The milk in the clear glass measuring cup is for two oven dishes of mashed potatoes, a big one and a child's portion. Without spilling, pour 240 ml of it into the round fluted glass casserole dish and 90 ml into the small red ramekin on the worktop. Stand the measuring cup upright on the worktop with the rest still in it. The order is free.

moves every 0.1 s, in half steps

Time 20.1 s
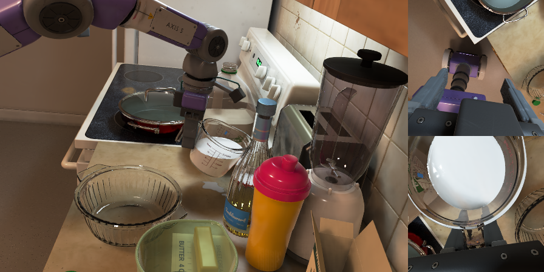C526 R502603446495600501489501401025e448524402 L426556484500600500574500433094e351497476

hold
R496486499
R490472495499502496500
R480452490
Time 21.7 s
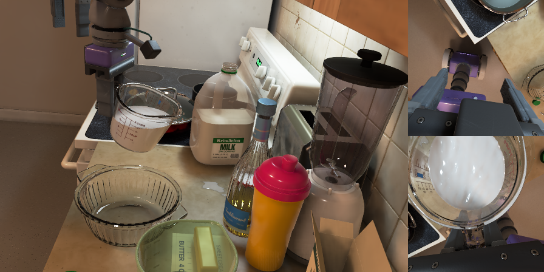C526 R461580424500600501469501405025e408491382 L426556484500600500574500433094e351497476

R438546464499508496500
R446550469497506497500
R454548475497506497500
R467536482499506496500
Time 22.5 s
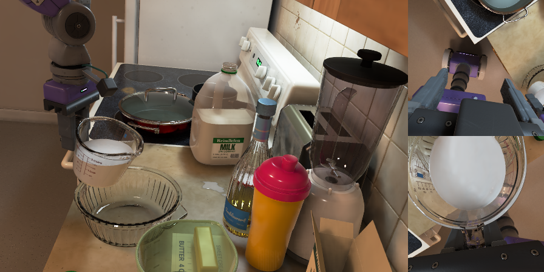C526 R447594417501600501464501407025e401489380 L426556484500600500574500433094e351497476

hold
R500494500497500497500
hold
hold
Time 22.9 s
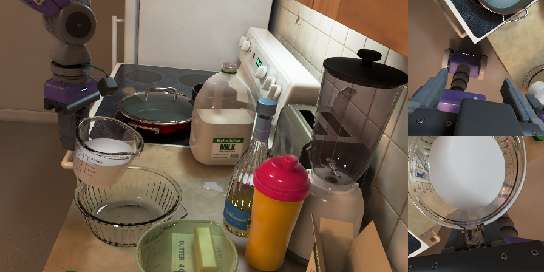C526 R447594417501600500464500407025e401489380 L426556484500600500574500433094e351497476

hold
hold
hold
hold
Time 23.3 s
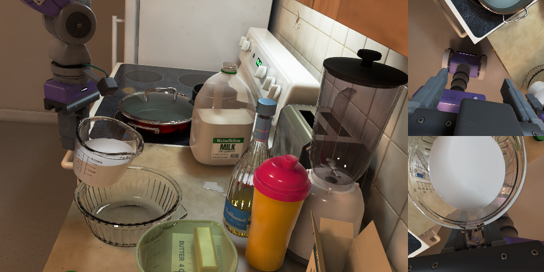C526 R447594417501600500464501407025e401489380 L426556484500600500574500433094e351497476

hold
hold
hold
R500492500499500498500
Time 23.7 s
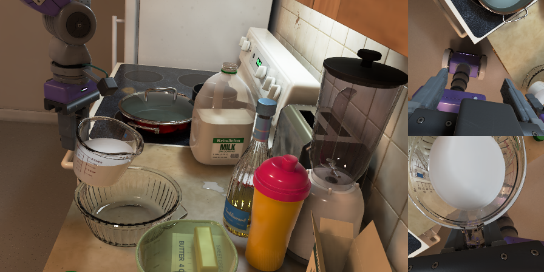C526 R447594417500600500464501407025e401489380 L426556484500600500574500433094e351497476

R500490500501500502500
R499488498503500508500
R499486498506500511500
R498484501507500515500
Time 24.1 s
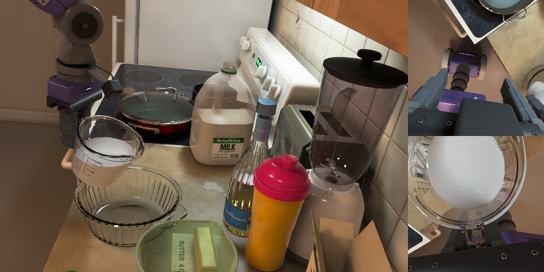C526 R447592417492600504464501407025e402489380 L426556484500600500574500433094e351497476

R498482501505500515500
R500484500504500513500
R502486499506500511500
R502486499506500511500
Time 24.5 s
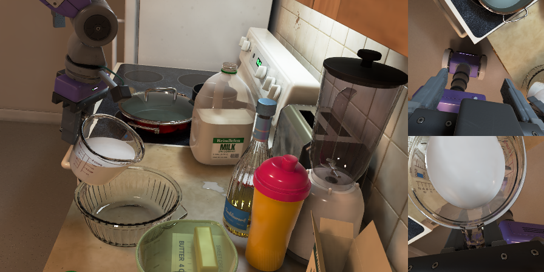C526 R447590417480597509464501407025e405490380 L426556484500600500574500433094e351497476

R502486499503500509500
R502486499503500509500
R502486499503500509500
R503488497503500509500
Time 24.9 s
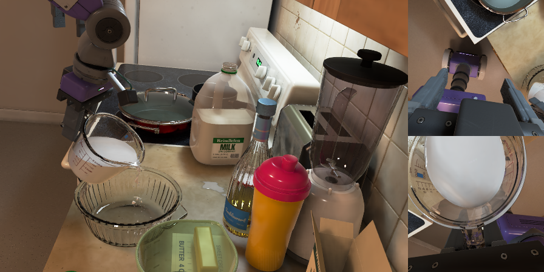C526 R447588417470595513464501407025e409492381 L426556484500600500574500433094e351497476

R503488497505500509500
R504488499505502509500
R504486499503500509500
R504488499503500509500
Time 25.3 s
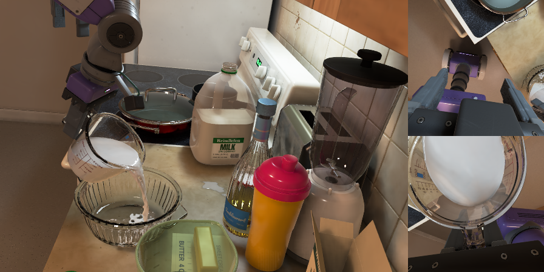C526 R448586417462591516463501407025e412493381 L426556484500600500574500433094e351497476

R506488498503500509500
R505488496504500511500
R505488496506500511500
R506488498505500509500
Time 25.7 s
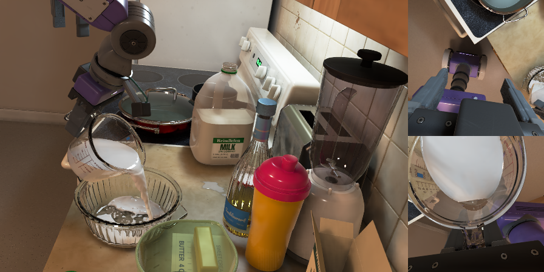C526 R449585416453586520463502407025e416495381 L426556484500600500574500433094e351497476

R508488497503500509500
R507488496504500511500
R505490496504500511500
R506490498503500509500
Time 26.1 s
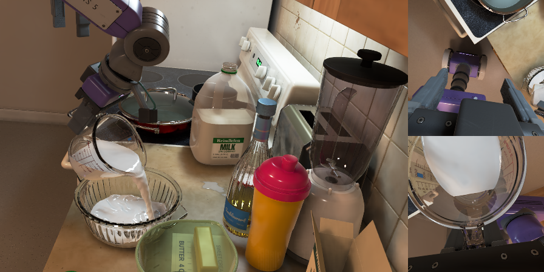C526 R450583416446581523463501407025e421498381 L426556484500600500574500433094e351497476

R508488497503500509500
R508490497505500509500
R506492498504500507500
R504494499501500504500
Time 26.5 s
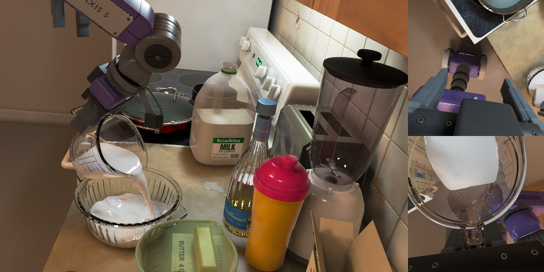C526 R452582415440576525463502407025e424500381 L426556484500600500574500433094e351497476

R501494497501500502500
R500496500500500500500
hold
hold
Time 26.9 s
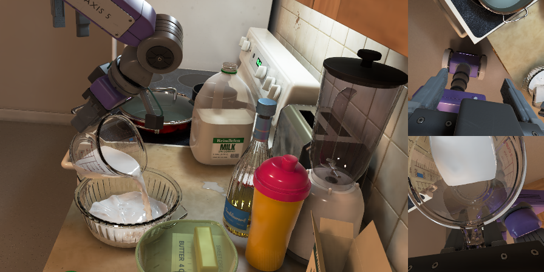C526 R452581415440576525463501407025e425501381 L426556484500600500574500433094e351497476

hold
hold
hold
hold
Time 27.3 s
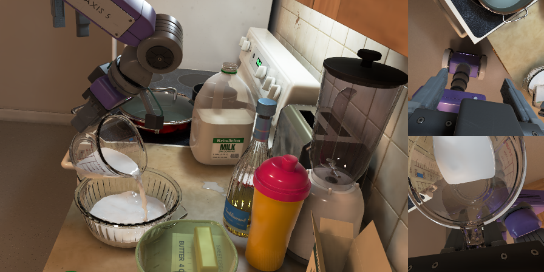C526 R452581415440576525463501407025e425501381 L426556484500600500574500433094e351497476

R500496500499500498500
R498500501498500494500
R494504502496500489500
R491506503492500484500
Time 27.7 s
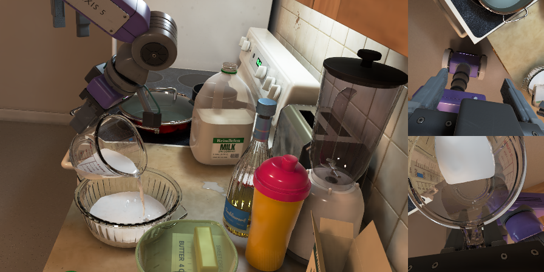C526 R451583416444579524463502407025e423499381 L426556484500600500574500433094e351497476

R489506506491500478500
R491500511489496474500
R496490518491492472500
R504470526491488472500
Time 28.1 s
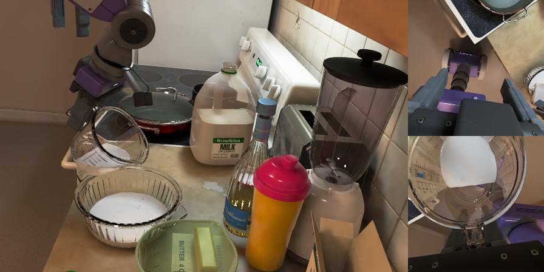C526 R450582419459590515467501406025e415494381 L426556484500600500574500433094e351497476

R511456534491484473500
R517452539492480475500
R518460542494478475500
R523474543495478472500
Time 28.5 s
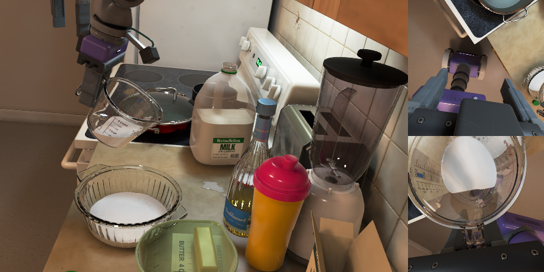C526 R453574427475597505482501402025e410492383 L426556484500600500574500433094e351497476

R523488543495478472500
R525502542498478473500
R526510542499476473500
R526512542499476471500
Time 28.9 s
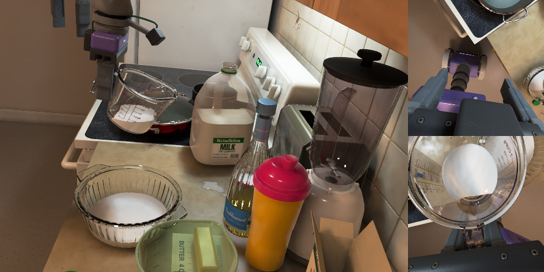C526 R459575436494600501499500400025e412492385 L426556484500600500574500433094e351497476

R529510543501476470500
R529510543503478470500
R531514542503478472500
R530522539504478473500
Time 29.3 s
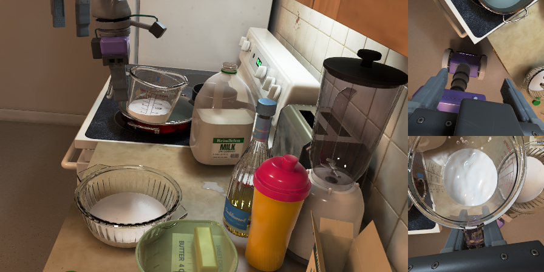C526 R465579446514599503517500401025e414493388 L426556484500600500574500433094e351497476

R526534536505482477500
R521552527504486482500
R515570520503488484500
R511584515502492487500
